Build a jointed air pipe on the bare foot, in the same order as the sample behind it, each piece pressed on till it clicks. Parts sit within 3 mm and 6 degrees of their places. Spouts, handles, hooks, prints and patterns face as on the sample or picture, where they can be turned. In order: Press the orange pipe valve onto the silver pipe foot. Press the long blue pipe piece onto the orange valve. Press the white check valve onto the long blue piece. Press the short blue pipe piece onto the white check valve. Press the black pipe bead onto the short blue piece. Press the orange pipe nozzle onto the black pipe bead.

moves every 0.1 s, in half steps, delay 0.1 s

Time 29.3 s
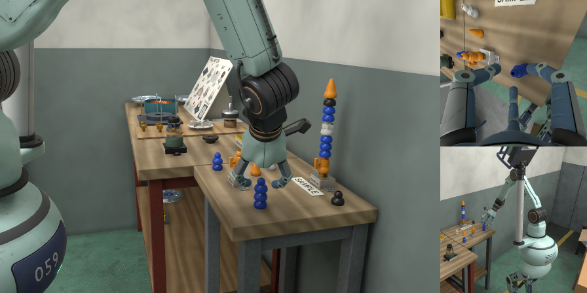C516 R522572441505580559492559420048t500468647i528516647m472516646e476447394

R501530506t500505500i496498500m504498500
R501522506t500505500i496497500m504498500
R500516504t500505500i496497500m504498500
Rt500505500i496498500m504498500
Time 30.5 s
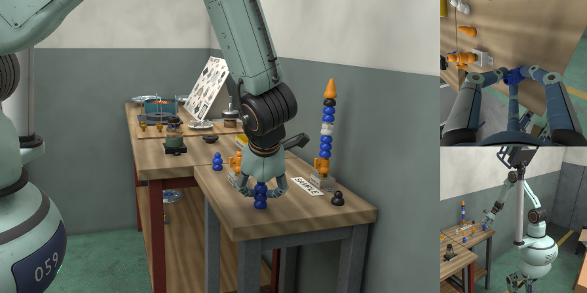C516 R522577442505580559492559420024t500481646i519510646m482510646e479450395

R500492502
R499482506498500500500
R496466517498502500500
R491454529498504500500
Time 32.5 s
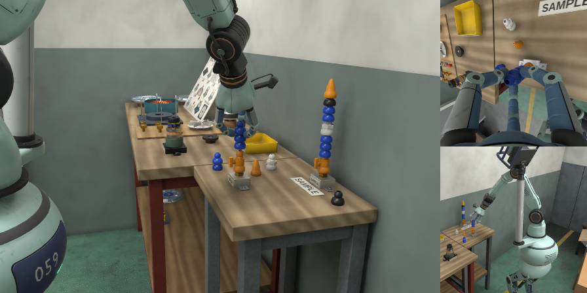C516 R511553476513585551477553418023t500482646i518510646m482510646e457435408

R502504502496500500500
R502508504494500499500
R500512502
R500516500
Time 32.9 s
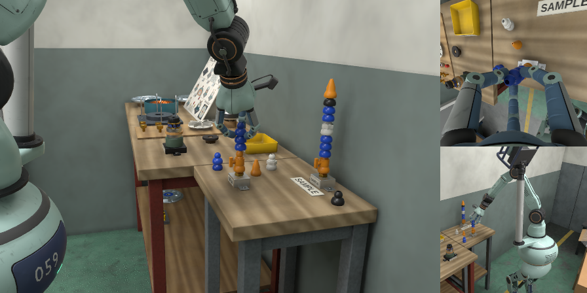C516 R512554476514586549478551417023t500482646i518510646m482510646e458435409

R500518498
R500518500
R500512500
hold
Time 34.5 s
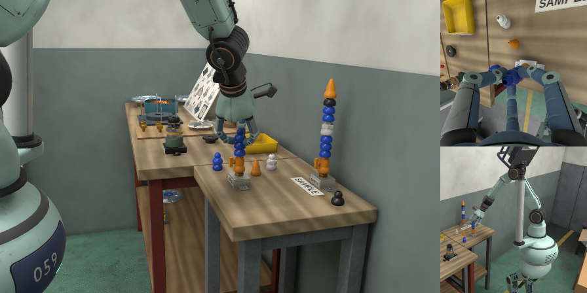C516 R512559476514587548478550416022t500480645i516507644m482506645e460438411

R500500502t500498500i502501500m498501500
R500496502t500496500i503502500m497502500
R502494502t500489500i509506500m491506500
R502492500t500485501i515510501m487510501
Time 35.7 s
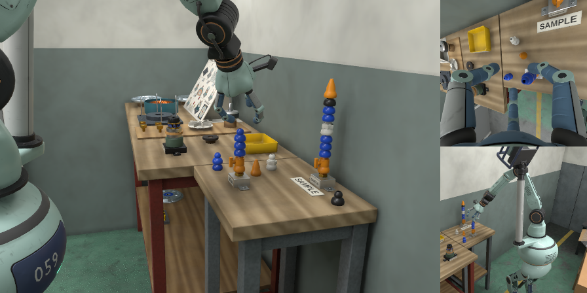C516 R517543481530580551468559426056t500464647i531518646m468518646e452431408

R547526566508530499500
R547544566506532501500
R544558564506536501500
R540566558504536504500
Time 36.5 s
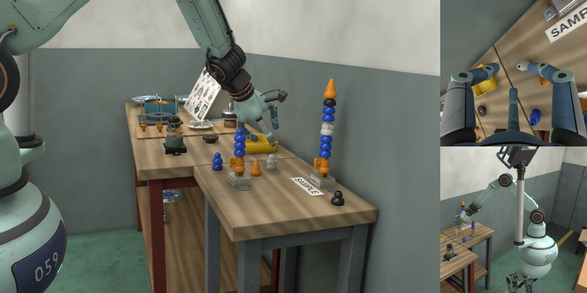C516 R532566502547580537436560452056t500464647i531518646m468518646e465453432

R509536511498510502500
R507522505
R502510502
hold
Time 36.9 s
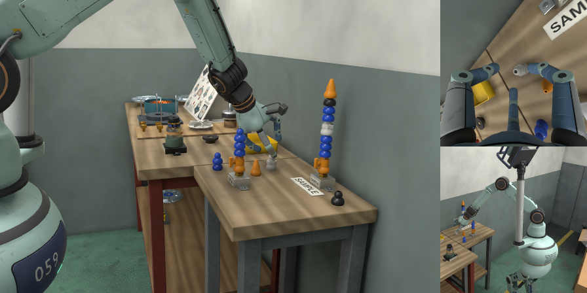C516 R534572504548581534433559454056t500464647i531518646m468518646e467458436

hold
R500508502t500505500i496498500m504498500
R502518502
R504528504t500505500m504498500
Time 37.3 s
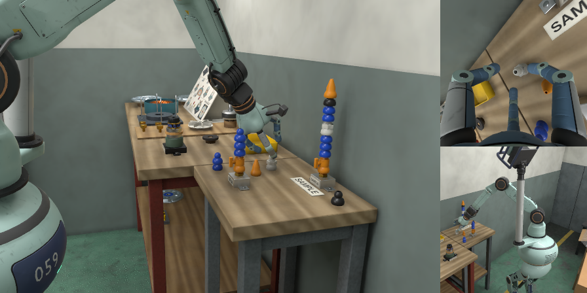C516 R534573504548581534434559454052t500466647i530517646m470517646e467458436

R506532503t500505500i496498500m504498500
R504530504t500505500m504498500
R504528504t500505500i496498500m504498500
R504520504t500505500i497498500m504498500
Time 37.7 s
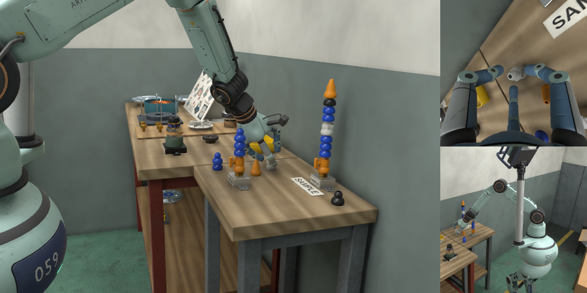C516 R535580505548581534433559454040t500473647i525515646m475514646e470464439

R502514502500502500500t500505500i497498500m504498500
R500506500t500505500i497498500m504498500
R500502500t500505500i497498500m504498500
Rt500505500i497498500m504498500
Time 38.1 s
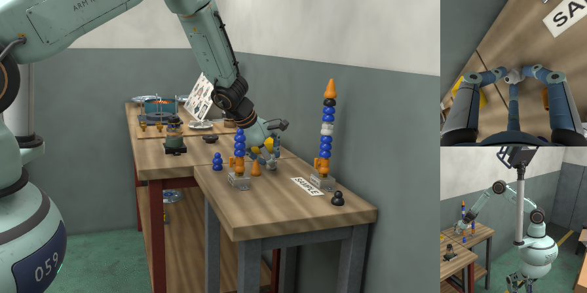C516 R535582505548581533433559455030t500480647i522513646m479512646e470466439

Rt500505500i497498500m504498500
Rt500505500i496498500m504497500
Rt500501500i500499500m500499500
Rt500505497i495497497m505497497
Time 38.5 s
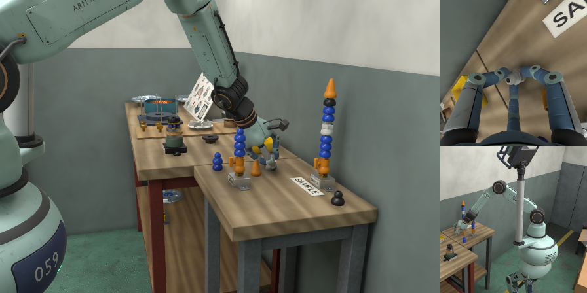C516 R535582505548581533433559454025t500482648i520512647m482511647e470466439

Rt500509495i490494495m510494494
R500500500t500512494i486492493m514492493
R500494500t500510495
R500488500
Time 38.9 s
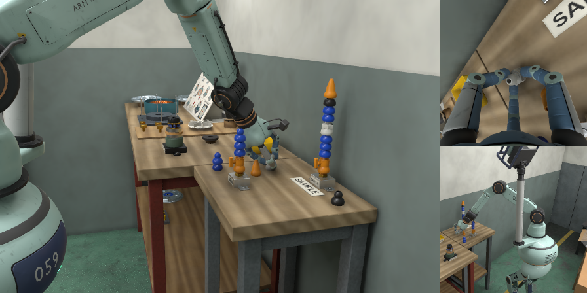C516 R535582505548581533433559454022t500484646i519511646m484510646e470465439

R498476498m512493494
R496462496500504500500
R491450493500510502500
R487438487500516502500
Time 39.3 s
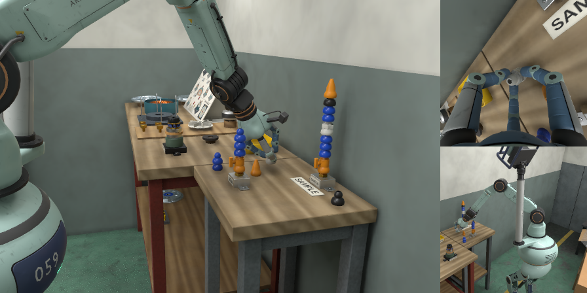C516 R534574504549581532431559457022t500484646i519511646m484510646e467460437

R478428476498524502500
R469420467498532502500
R460420460498536502500
R455426452498536504500
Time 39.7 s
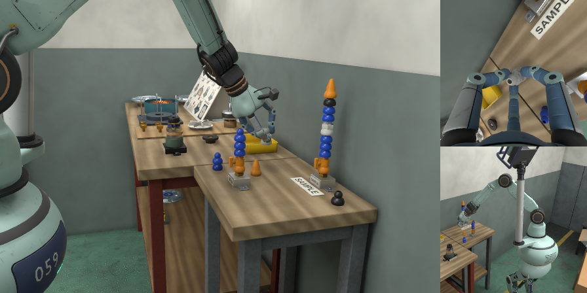C516 R528558497554582521423557473022t500484646i519511646m484510646e458447432

R451432447498536504500
R448440443498536502500
R450454445498532502500
R455466450498526502500
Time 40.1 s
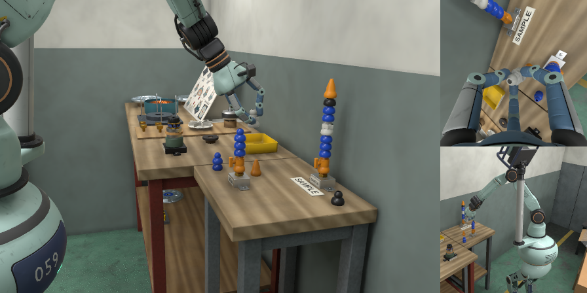C516 R517545485555583507417556493022t500484646i519511646m484510646e449436424

R462482459498520502500
R471494467498514502500
R482504480
R491510489
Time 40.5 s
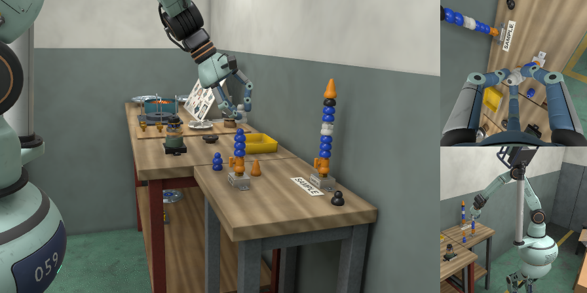C516 R511543477555584500416555501022t500484646i519511646m484510646e445432420

hold
hold
hold
R504506500500508504500
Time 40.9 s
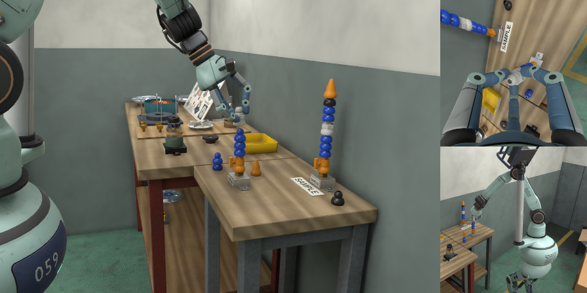C516 R510543477554584500416554501022t500484646i519511646m484510646e445432420

R508510501501514508500
R506514501501512506500
R502518502
R500518500t500508496i486493493m512494494
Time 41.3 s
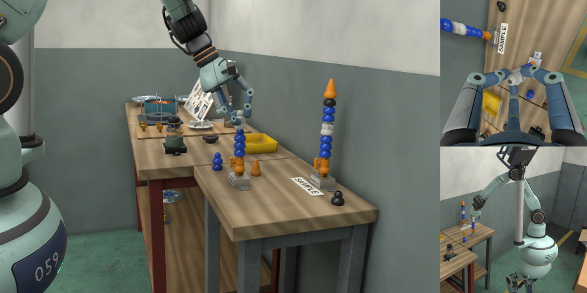C516 R511546477551586496414551508022t500484646i519511646m484510646e447435423

R500518500
R500512500
hold
hold
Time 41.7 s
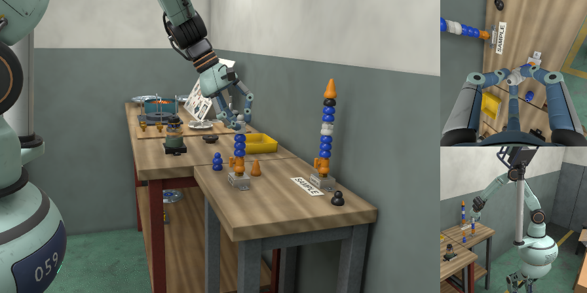C516 R511549477551586497415551508022t500484646i519510646m484509645e448436424

R502508500501500510500t500513494i482491491m516493492
R502514500502500518500t500523487i470484480m528486481
R502520498501498514500t500532478i460479467m538480468
R502524498t501533478i460480467m537482469
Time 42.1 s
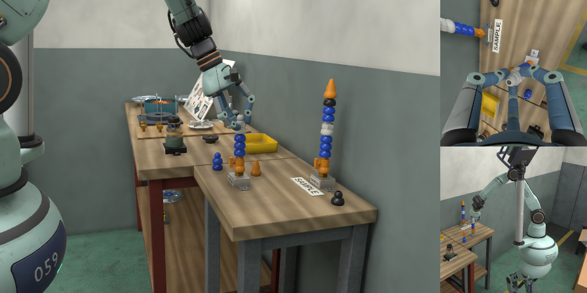C516 R511549477544590498411544508020t500484645i519509645m485507644e449436423

R502528500t500533477i461480467m537480468
R502532500498500502500i461480468
R502534500
hold
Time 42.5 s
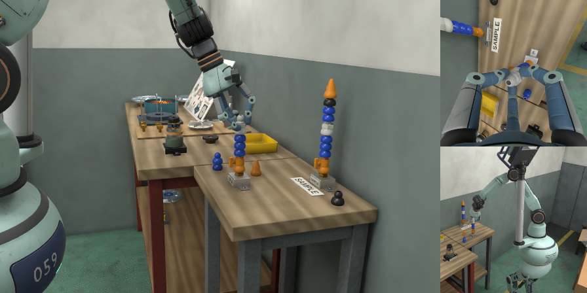C516 R511550477545589498411545507020t500484645i519508644m485506644e450436424

hold
R502518500t500518490i478489487m521490487
R502506500t500501500i499500500m501500500
R502500500t500498500i502501500m498501500
R502494498500500502500t500496500i503502500m497502500
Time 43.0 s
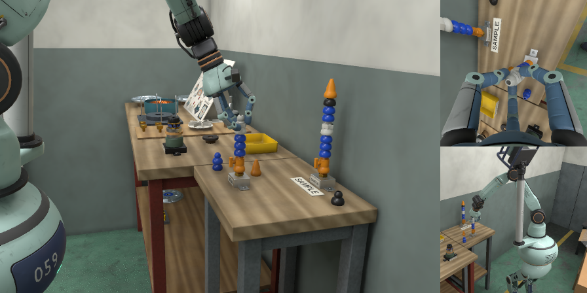C516 R511549477544590497410544507022t500482646i520508645m484507644e449436423

R502492500t500488500i509506501m491506501
R502492500t500480500i515511501m484511501
R498488502t500485501i511508501m486510502
R492482505i505505501m492506501
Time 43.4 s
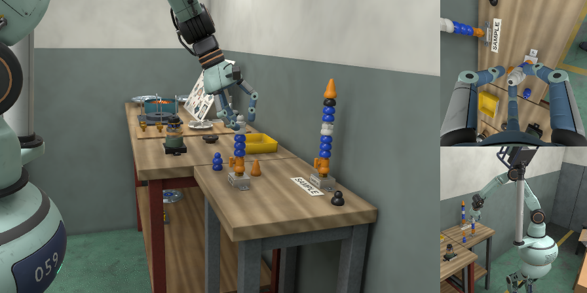C516 R512548477543590497410543508050t500467646i530516646m472514645e449435422

R481476516500496498500
R470476527502492496500
R460488542501484494500
R453506555501476492500m500501500
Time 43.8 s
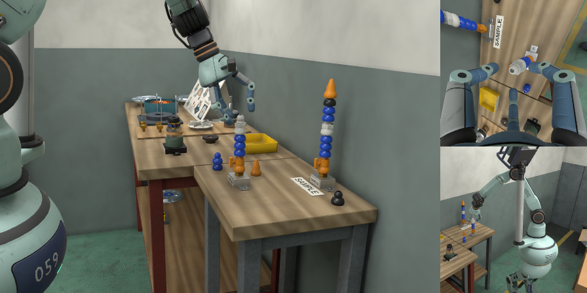C516 R507543481545589500411545504059t500463646i533519647m467518646e445433422

R451528559501472490500
R453542559503470488500
R463554552503470490500
R474556543501472490500
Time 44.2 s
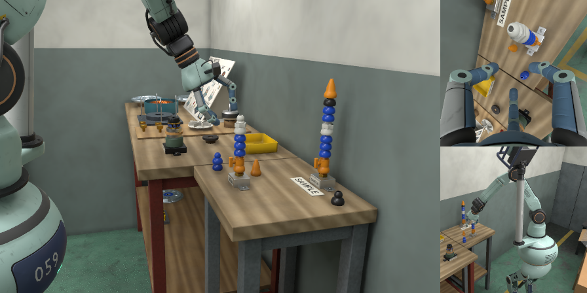C516 R497550494551585511416553486059t500463646i533519647m468519646e443436430

R485556530501476492500
R490552523503478492500
R495548515501482494500
R497544510502486496500
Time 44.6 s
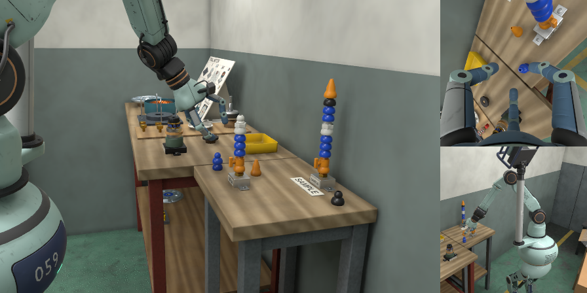C516 R494560500554582520423557473059t500463646i533519647m468519646e444441436

R503536508502490496500
R505532506502492498500
R504526504
R502518502
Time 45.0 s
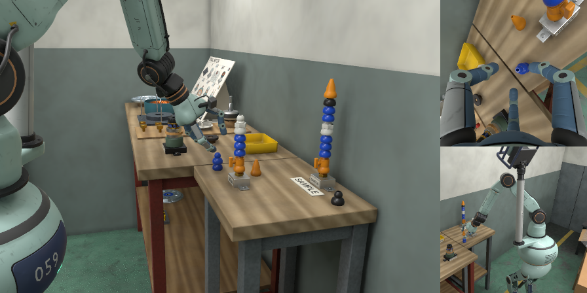C516 R494569502554580525427560467059t500463646i533519647m468519646e447446440

R502508500500500498500
hold
hold
R500510500t500505500i496498500m504498500
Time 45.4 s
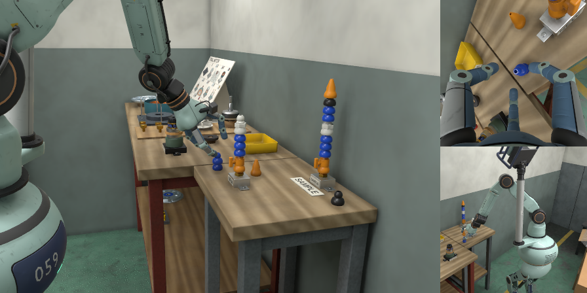C516 R494571502555580525427560467059t500463646i533519647m468519646e448447442

R502522502
R506530503t500505500i496498500
R506536503t500505500i496497500m503498500
R506536503t500505500i496497500m503498500
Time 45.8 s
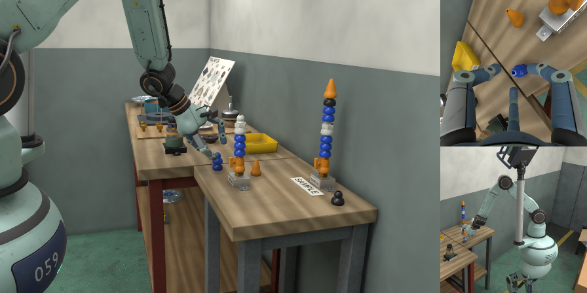C516 R495576503555580525427560467050t500468646i529517647m471517646e450452445

R504532504t500505500i496497500m503498500
R504522502t500505500i495498500m503498500
R502516500t500505500i495498500m503498500
R502508500t500505500i495498500m503498500
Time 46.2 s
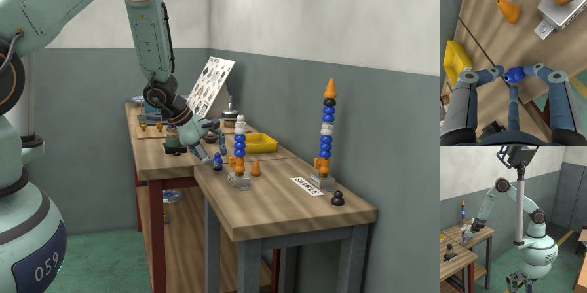C516 R496582503555580525427560467039t500474646i524514647m475515646e451456448

Rt500505500i496497500m503498500
Rt500505500i496497500m503498500
Rt500505500i496497500m503498500
Rt500505500i495497500m499501501
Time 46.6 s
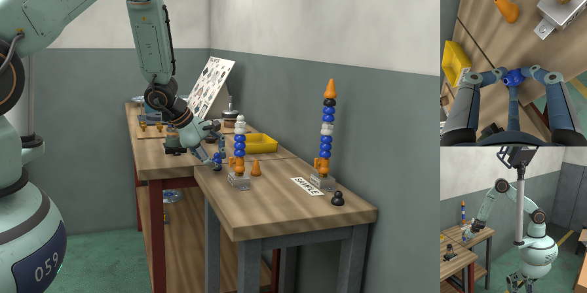C516 R496583503555580525427560467028t500480647i519511647m478513646e452456448

Rt500501499i498499499m501500500
Rt500504498i494496497m506497498
Rt500506497i492495496m508495497
Rt500507497i490494495m509495496
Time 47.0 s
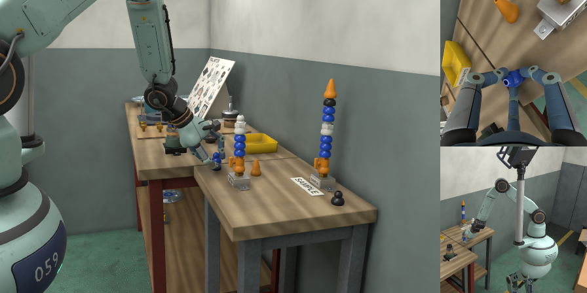C516 R496583503555580525427560467026t500482646i518510647m479512646e451456448

R500492500502500500500
R498478498502498500500
R495460490502492502500
R490442485502486504500
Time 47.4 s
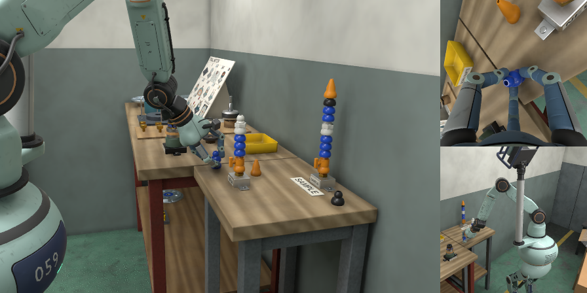C516 R496579503554580527428561467025t500482646i517510646m480512646e451452445

R488434475501480506500
R487432467501472508500
R486434461501468510500
R488432455499468510500t500508496i489493494m510495496
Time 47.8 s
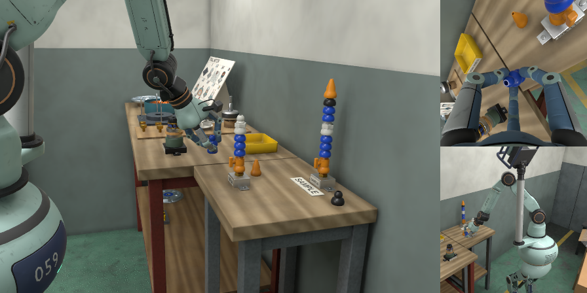C516 R493565497545581536432558455025t500482646i517510646m480512646e448439429

R493432452499470506500t500509496i488492493m511494495
R499432450498470504500i487492493m512493495
R511432449500470502500t500509496
R523432450500470500500
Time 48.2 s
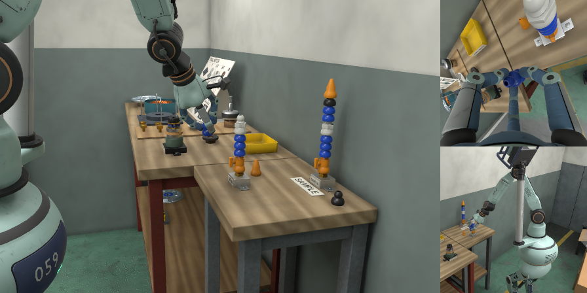C516 R492550487532583545442555440024t500483646i517509646m480512646e443428411

R538440452498472496500t500507497i490494495m510495496
R552446457496474496500t500506497i491494495m508495496
R561458468496478496500t500506498i492495496m507496497
R562472480495482494500
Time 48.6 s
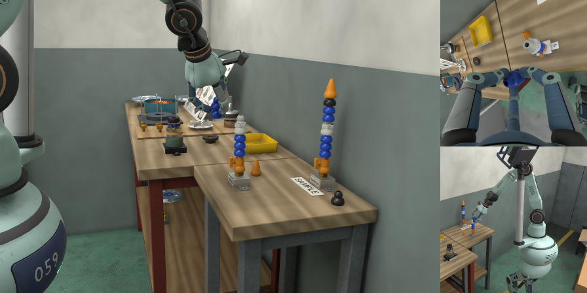C516 R499538478525583550455555430024t500483646i517509646m480512646e441425402

R551488491496488496500
R538498496
R520504500498500498500
R508506501
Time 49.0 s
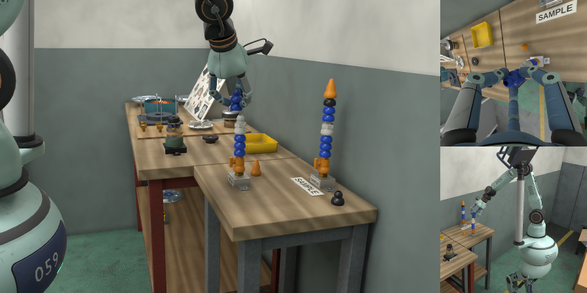C516 R511534476522584550464554424024t500482646i517509646m479512646e445427402

hold
R500502500
hold
hold
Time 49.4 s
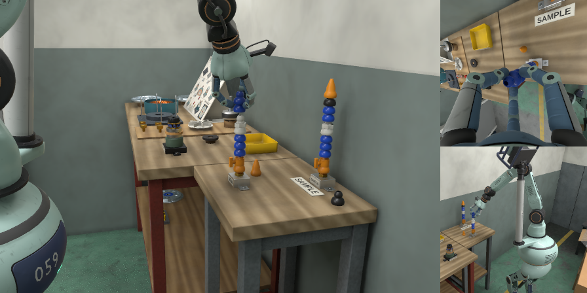C516 R511535476523584549464554424024t500482646i517509646m479512646e445427402

R502502500502500500500
R504504502
R506506501502500498500
R504508502504500498500
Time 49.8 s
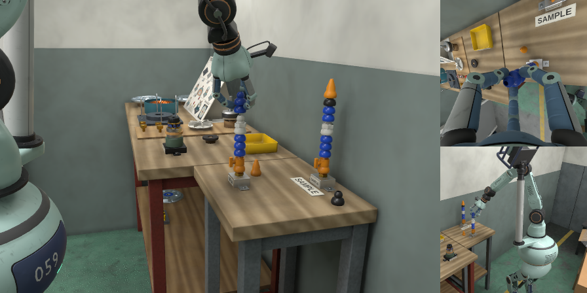C516 R512536476524583550464555425024t500482646i517509646m479512646e446427402

R502512500
R500516500
R500518500
R500518500
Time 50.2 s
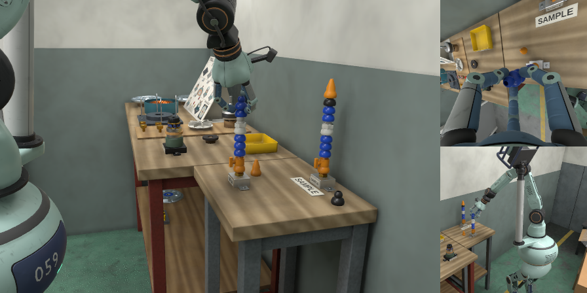C516 R512539476524583551464556425024t500482646i517509646m479512646e448428403

R500510500
hold
Rt500508496i491494495m510496496
Rt500509496i490493495m511495496
R500504500t500513493i484490491m516492492
R500508500498500500500t500523486i472483480m529484481
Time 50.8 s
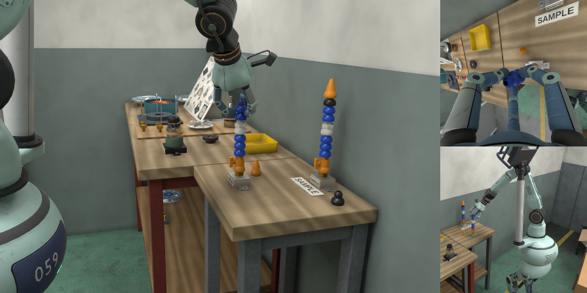C516 R512540476524582551465557426024t500483646i517509646m480511646e448429404

R500512502t500532478i462478467m539479469
R500516502498500502500t500533478i463479467m539479469
R500522500t500533477
R500526502t500532478i462480466m539479469
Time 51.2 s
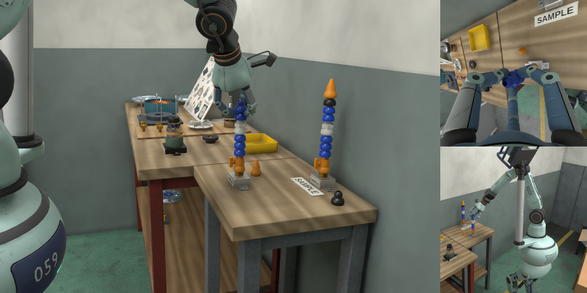C516 R512541476524583551464556425022t500482645i516507645m480509645e449429404

R500530502m539480469
R500528502496500502500
hold
hold
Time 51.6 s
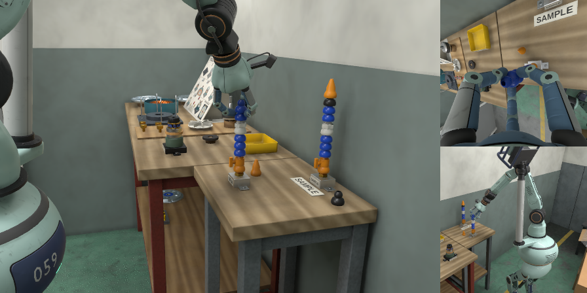C516 R512541476524583551464556425022t500480646i515505644m480507644e449429404

hold
R500516504t500519491i478490487m522490488
R500504504t500499500i499500500m501500500
R500498504t500498500i502501500m498501500
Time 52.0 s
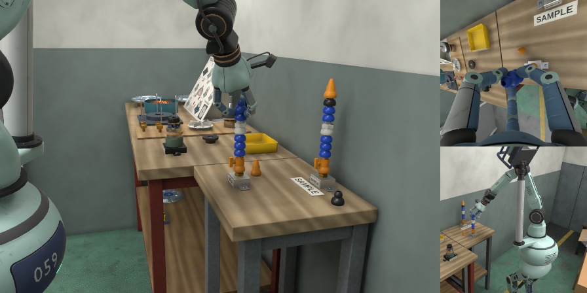C516 R512541476524583550464555425024t500480646i516505645m479508645e449429404

R502494502t500496500i503502500m497501500
R502494502t500489500i511507500m492505500
R500494500t500486501i515511501m487509501
R498490496i512509501m489509501
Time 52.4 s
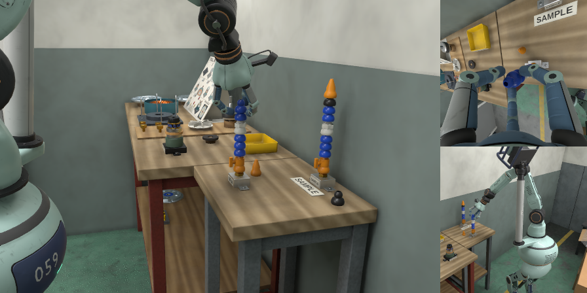C516 R512540476523584550464555425038t500472646i523510645m474512645e449429404

R499482492500498498500i506506501m497505501
R502472484498492498500
R510464477494486497500
R521474472489478495500
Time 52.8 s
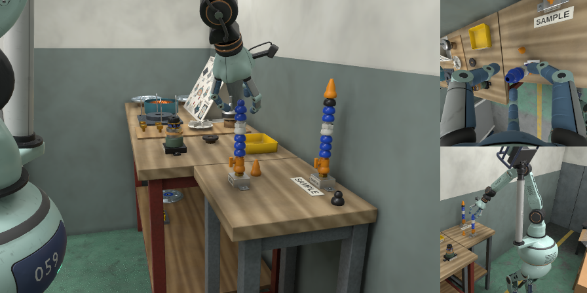C516 R513534473522584549469554422056t500464647i531517646m468518646e445427401

R531488471487474493500
R536502472485470493500
R536510476485468493500
R538516478485468491500
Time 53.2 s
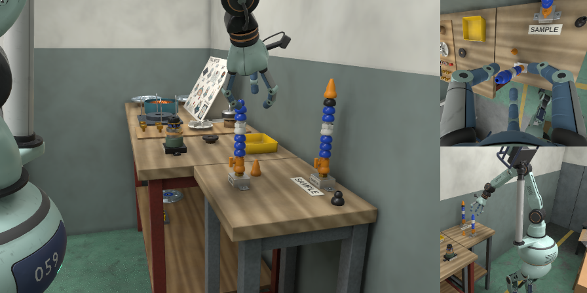C516 R520534467516588545491546412056t500464647i531518646m468518646e450429401

R536518480485468491500
R534522483485468491500
R535524485485468491500
R535524485485468491500
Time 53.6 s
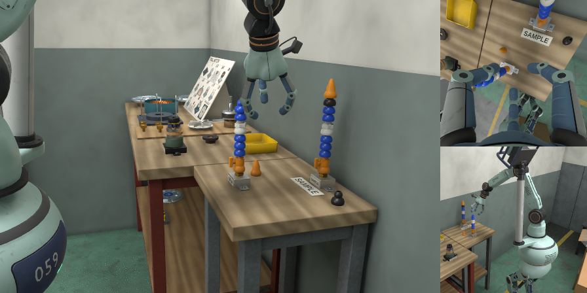C516 R528538463512592538516536408056t500464647i531518646m468518646e457433403

R535524485485468491500
R533526485485470491500
R533526487487470491500
R533528487485468491500
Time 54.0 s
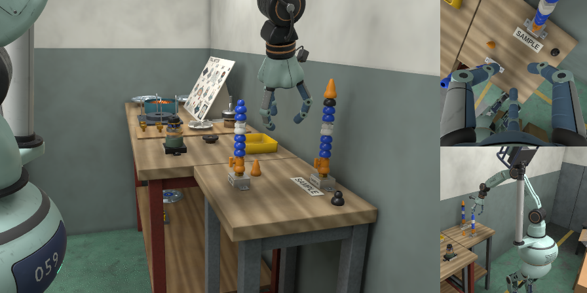C516 R535544459509595531540525412056t500464647i531518646m468518646e464439406

R533528489485468491500
R531528489485468491500
R531528489485468491500
R531528489485470491500
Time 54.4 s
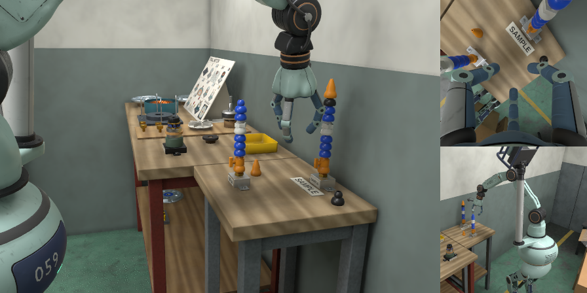C516 R542550457509597522561512422056t500464647i531518646m468518646e470445409

R531530489485468491500
R531528489487468491500
R531528489487470491500
R529530489485470491500
